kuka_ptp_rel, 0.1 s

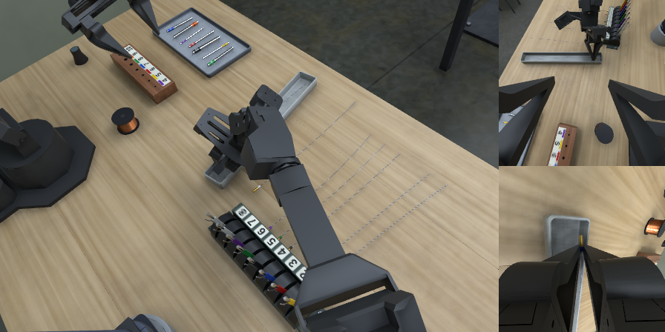R joints 63 63 30 24 62 39, 304 169 30, -13 55 -83, -25 79 56, 2. L joints -3 -21 124 45 77 81, 320 342 216, 11 -68 -72, -99 -10 -5, 66. Camera 91 -249 632, 32 49 -81, 71 -69 -14

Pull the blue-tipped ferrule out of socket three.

R: PTP_REL {A1 0.00, A2 0.00, A3 0.07, A4 0.00, A5 -0.02, A6 0.00}
R: GRIP(0.0)
